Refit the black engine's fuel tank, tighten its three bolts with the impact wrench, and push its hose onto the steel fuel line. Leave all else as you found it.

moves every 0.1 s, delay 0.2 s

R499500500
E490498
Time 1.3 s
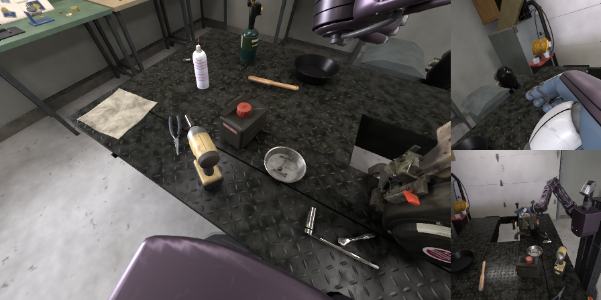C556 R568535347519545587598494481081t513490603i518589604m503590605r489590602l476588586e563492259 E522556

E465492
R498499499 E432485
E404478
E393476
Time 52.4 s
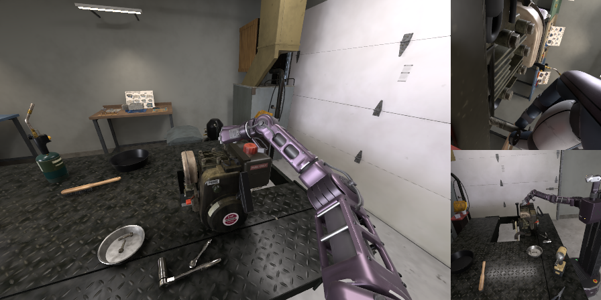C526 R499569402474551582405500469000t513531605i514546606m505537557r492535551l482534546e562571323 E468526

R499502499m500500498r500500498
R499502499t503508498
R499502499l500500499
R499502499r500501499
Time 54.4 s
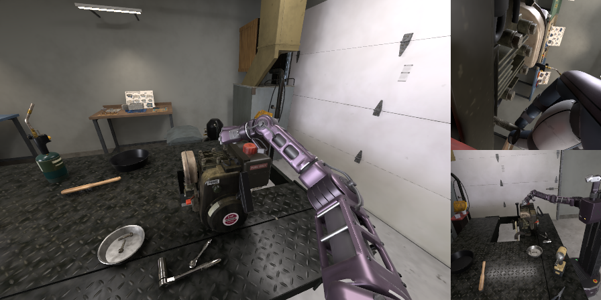C526 R499570402474551582405500469000t514531605i514547606m505537556r492535550l482534545e562571323 E468526

R499497499
R499497499
hold
R499499499
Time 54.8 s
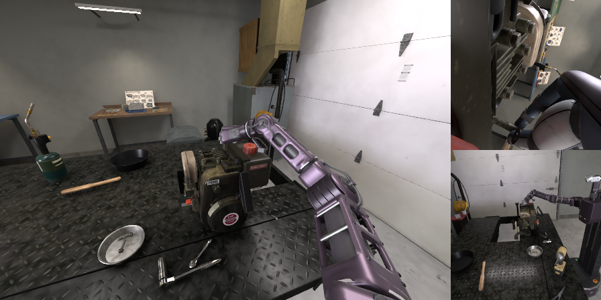C526 R499569402474551582405500469000t514531605i514546606m505537556r492535550l482534545e562570323 E468526

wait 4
R500500499
hold
R500500499
R500500498
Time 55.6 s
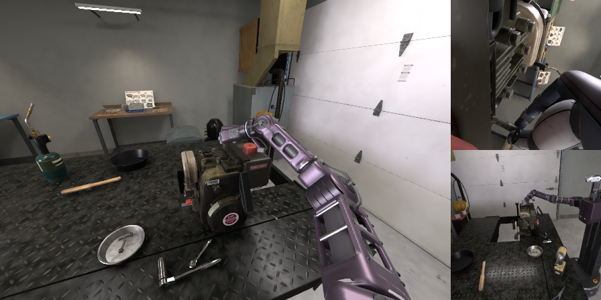C526 R499569403474551582405500469000t514531605i514546606m505537556r492535550l482534545e561570323 E468526

R500501498
hold
R499500499
hold
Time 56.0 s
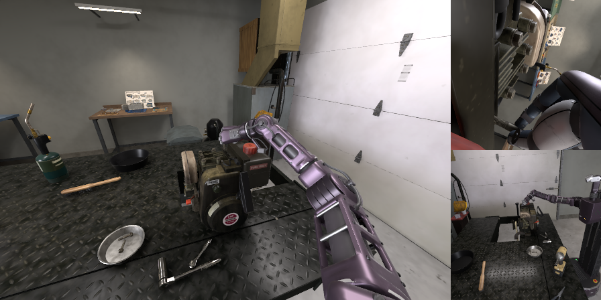C526 R499570403474551582405500469000t514531605i514546606m505537556r492535550l482534545e562571323 E468526

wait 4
R499499497
hold
hold
hold
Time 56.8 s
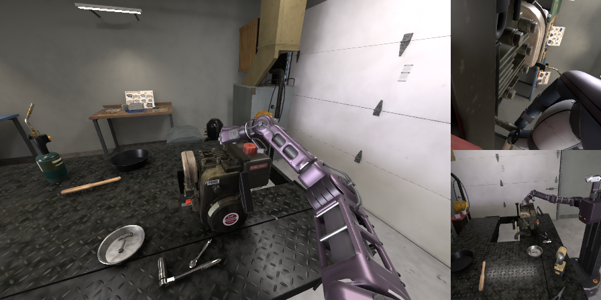C526 R498570403474551582405500469000t514531605i514546606m505537556r492535550l482534545e562571323 E468526

R500499499
R501499499t501507498m500500501
hold
R501499499
R501499499
hold
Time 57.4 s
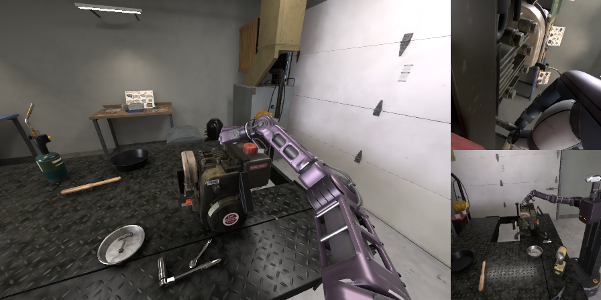C526 R499570403474551582405500469000t514531605i514546606m505537557r492535550l482534545e562571323 E468526

hold
R500499498
hold
hold
